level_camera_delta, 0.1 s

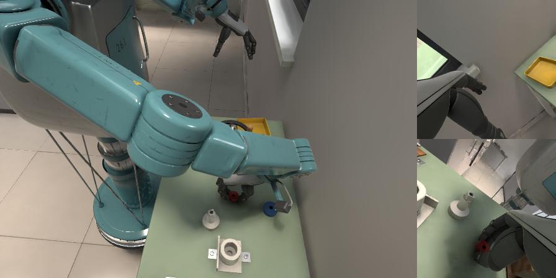R 79 573 317, 0 100 0, -93 0 36, 19, tips 15 29 124, 24 63 125, 6 64 125. L 92 403 750, 0 100 0, -100 0 7, 96, tips 15 12 123, 21 -106 124, 4 -106 125. Base. Camera 1387, 2 74 67, 100 -2 0

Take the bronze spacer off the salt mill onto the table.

R500501500500500500502t500498500i500500500m501502500 L500500500
